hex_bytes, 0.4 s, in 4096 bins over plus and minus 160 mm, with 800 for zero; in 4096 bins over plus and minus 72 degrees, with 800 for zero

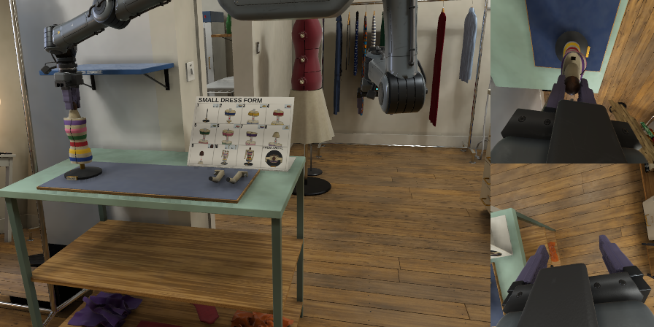R 442 279 1472, 14 87 48, 96 0 -28, 94. L -648 244 1579, -1 100 -2, -34 -2 -94, 27. Base. Camera 1327, -1 30 95, 100 4 0

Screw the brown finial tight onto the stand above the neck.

8008008008008008000008058017F680D7F296598F800800800
